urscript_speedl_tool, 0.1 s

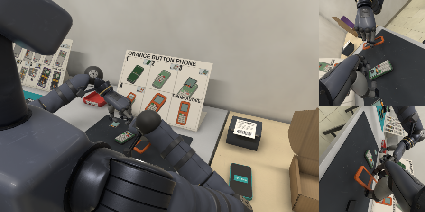R -23 518 725, 40 79 46, -75 0 66, 27, tips 15 17 125, 15 74 125, 6 45 63, -10 43 56, -22 41 51. L -129 528 836, 13 99 4, -88 10 46, 23, tips 16 -20 108, 17 -72 108, 6 -44 74, -10 -40 66, -21 -39 59. Base. Camera 575, 2 47 89, 100 -4 0

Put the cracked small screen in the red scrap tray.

speedl(in_tool([0.000, 0.000, 0.000, 0.00, 0.00, 0.00]), a=5) # right
rq_move(222) # right
set_thumb([0.000, 0.000, 0.000]) # right
set_index([0.000, 0.000, 0.000]) # right
set_middle([0.000, 0.000, 0.000]) # right
set_ring([0.000, 0.000, 0.000]) # right
set_little([0.000, 0.000, 0.000]) # right
speedl(in_tool([-0.034, -0.067, 0.051, -0.15, 0.25, 0.30]), a=5) # left
rq_move(200) # left
set_thumb([0.002, 0.027, 0.015]) # left
set_index([-0.011, -0.046, 0.016]) # left
set_middle([-0.004, 0.000, 0.040]) # left
set_ring([-0.003, 0.000, 0.041]) # left
set_little([0.004, 0.000, 0.033]) # left
set_base([0.000, 0.000, 0.00])
